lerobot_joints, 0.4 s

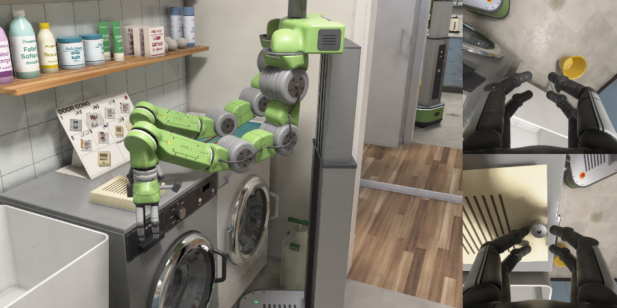R joints -37 34 24 52 130 137 9, 534 153 912, 3 6 -100, -92 39 0, 32, tips 18 -24 147, 18 24 146, -18 24 146, -18 -24 146. L joints 39 4 67 45 57 -150 -59, 447 518 948, -2 9 -100, -17 98 9, 25, tips 18 20 146, 18 -20 147, -18 -20 146, -18 20 146. Torso joints 701. Base. Camera 190 1635 1573, 3 -94 -34, -100 -4 0
{"right_j1.pos": -36.9, "right_j2.pos": 34.4, "right_j3.pos": 23.9, "right_j4.pos": 52.3, "right_j5.pos": 130.3, "right_j6.pos": 136.6, "right_j7.pos": 8.9, "right_grip.pos": 25, "right_thumb_x.pos": 17.9, "right_thumb_y.pos": -24.2, "right_thumb_z.pos": 146.6, "right_index_x.pos": 18.4, "right_index_y.pos": 23.9, "right_index_z.pos": 146.4, "right_middle_x.pos": -18.4, "right_middle_y.pos": 23.7, "right_middle_z.pos": 146.2, "right_ring_x.pos": -18.4, "right_ring_y.pos": -23.7, "right_ring_z.pos": 146.4, "left_j1.pos": 38.8, "left_j2.pos": 4.3, "left_j3.pos": 67.1, "left_j4.pos": 44.5, "left_j5.pos": 56.5, "left_j6.pos": -149.7, "left_j7.pos": -59.5, "left_grip.pos": 20, "left_thumb_x.pos": 18.1, "left_thumb_y.pos": 20.3, "left_thumb_z.pos": 146.3, "left_index_x.pos": 18.4, "left_index_y.pos": -20.4, "left_index_z.pos": 146.6, "left_middle_x.pos": -18.4, "left_middle_y.pos": -19.8, "left_middle_z.pos": 146.4, "left_ring_x.pos": -18.4, "left_ring_y.pos": 19.8, "left_ring_z.pos": 146.4, "t1.pos": 701.3, "forward.pos": 0.0, "left.pos": 0.0, "turn_left.pos": 0.0}

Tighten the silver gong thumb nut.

{"right_j1.pos": -36.8, "right_j2.pos": 31.4, "right_j3.pos": 32.7, "right_j4.pos": 44.1, "right_j5.pos": 131.9, "right_j6.pos": 137.7, "right_j7.pos": -45.6, "right_grip.pos": 26, "right_thumb_x.pos": 17.9, "right_thumb_y.pos": -24.3, "right_thumb_z.pos": 146.5, "right_index_x.pos": 18.4, "right_index_y.pos": 24.0, "right_index_z.pos": 146.4, "right_middle_x.pos": -18.4, "right_middle_y.pos": 23.5, "right_middle_z.pos": 146.2, "right_ring_x.pos": -18.4, "right_ring_y.pos": -23.9, "right_ring_z.pos": 146.5, "left_j1.pos": 38.8, "left_j2.pos": 4.3, "left_j3.pos": 67.1, "left_j4.pos": 44.5, "left_j5.pos": 56.5, "left_j6.pos": -149.7, "left_j7.pos": -59.5, "left_grip.pos": 19, "left_thumb_x.pos": 18.0, "left_thumb_y.pos": 20.3, "left_thumb_z.pos": 146.2, "left_index_x.pos": 18.4, "left_index_y.pos": -20.4, "left_index_z.pos": 146.7, "left_middle_x.pos": -18.4, "left_middle_y.pos": -19.6, "left_middle_z.pos": 146.6, "left_ring_x.pos": -18.4, "left_ring_y.pos": 19.6, "left_ring_z.pos": 146.6, "t1.pos": 701.3, "forward.pos": 0.0, "left.pos": 0.0, "turn_left.pos": 0.0}
